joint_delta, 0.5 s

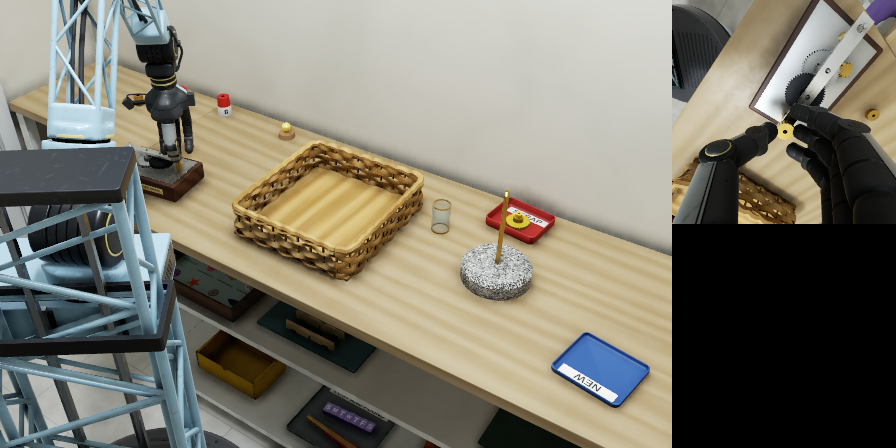R joints 12 26 8 118 -6 37 -3, 622 -54 917, 0 0 -100, 100 6 0, 19, tips 0 -20 176, 30 16 176, 0 22 178, -30 15 176. Torso joints 468. Base. Camera -990 -424 1887, 80 -1 -60, -3 -100 -2

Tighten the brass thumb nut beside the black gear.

R378501353497604501976485t500507497i500501500m500493498r500500500 B500500500
